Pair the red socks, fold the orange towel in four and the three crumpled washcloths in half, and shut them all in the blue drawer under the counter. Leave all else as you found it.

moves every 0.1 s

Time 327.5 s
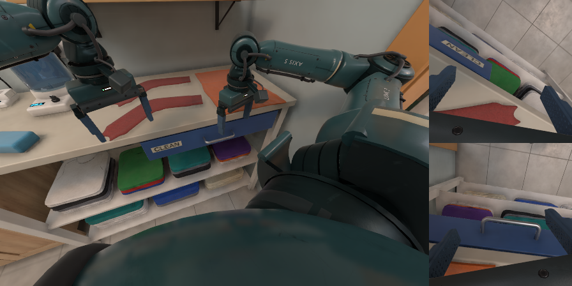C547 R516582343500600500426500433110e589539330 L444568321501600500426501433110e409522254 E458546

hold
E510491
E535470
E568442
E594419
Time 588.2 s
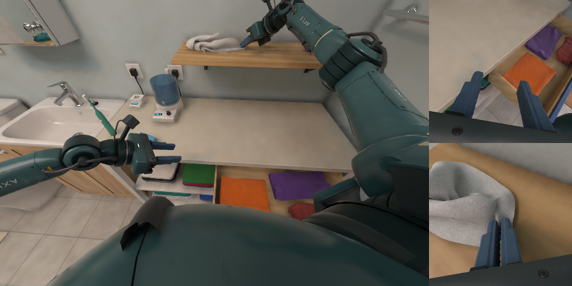C549 R530551434446559560575500567004e570536329 L470596318573554542550500413045e374556246 E480549

hold
hold
hold
R501506502499501499504
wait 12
R503498500499502499500
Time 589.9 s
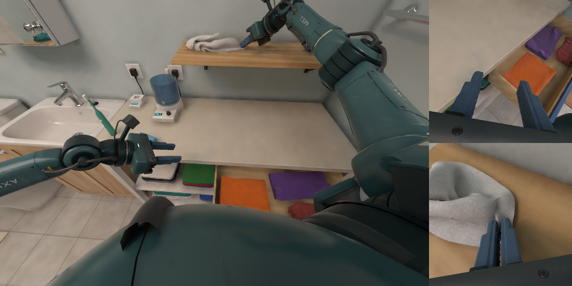C549 R530551434447560560575500566005e570536329 L470596318573554542550500413045e374556246 E480549

R504489497499504499500
R505478493499506499500
R505470488499507499500
R505469483498508499500
R505472480497509499500
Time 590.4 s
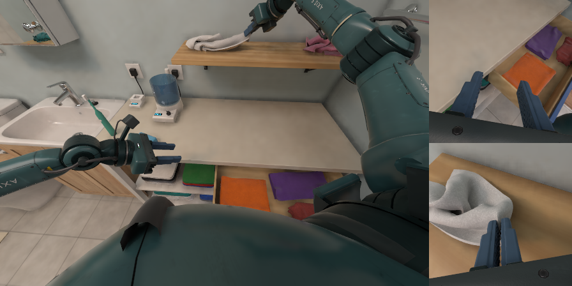C549 R533539428456562565583500556004e577530326 L470596318573554542550500413045e374555246 E480549

R504475478497509499500
R503476476497508498500
R503478474497508498500
R503479472497508499500
R503482470497508499500
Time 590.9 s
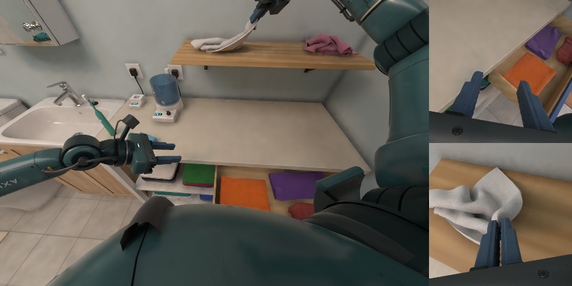C549 R535527414468566567590500543004e586524321 L470596318573554542550500413045e374555246 E480549

R503484469497508499500
R502488468497508499500
R503490467497509498500
R504495466495509498500
R505499465494509498500
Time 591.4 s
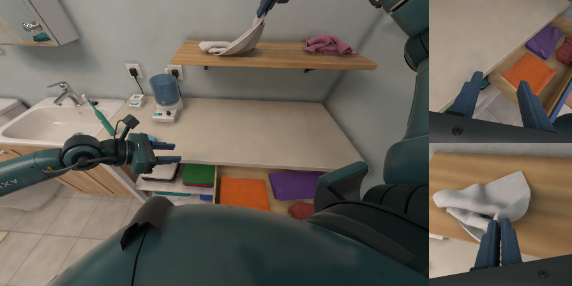C549 R537522397480571567596500528004e593520315 L470596318573554542550500413045e374556246 E480549

R505501465493509498500
R505501464493509498500
R504501464492509498500
R505501464492508498500e505492493
R505501464493508498500
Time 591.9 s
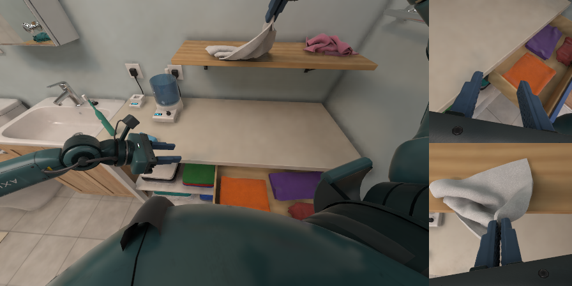C549 R539523378493579560599499513004e597518312 L470596318573554542550500413045e374556246 E480549

R505501463493508498500
R505501463493509498500
R505501464492509498500
R505501464492509498500e501491494
R505501463491509498500e502486491
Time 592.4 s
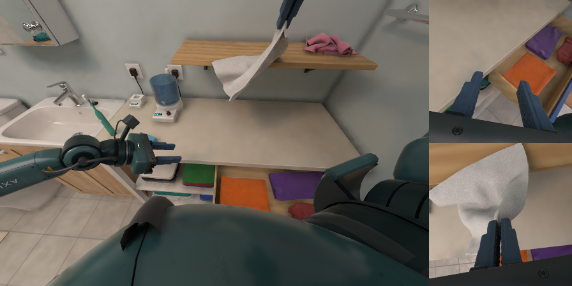C549 R542524359505586550600496498004e599515309 L470596318573555542550500413045e374555246 E480549

R505504464491510498500e503485489
R505508466491510498500e504485488
R505517470491510499500e506489487
R504523475491509499500e507493488
R503529482492508499500e505496491
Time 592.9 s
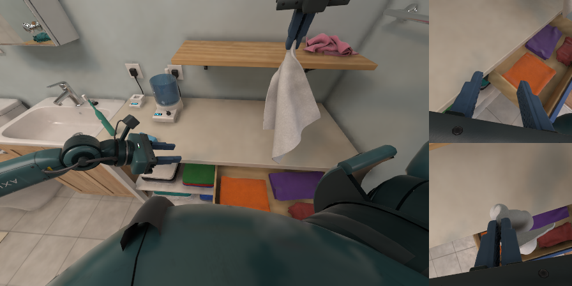C549 R544531343514593535598492482004e601509303 L470596318573555542550500413045e374555246 E480549

R502532489493507499500e504500496
R501530495494505499500e503504500
R500527499496504500500
R500520500
R500514500499501500500
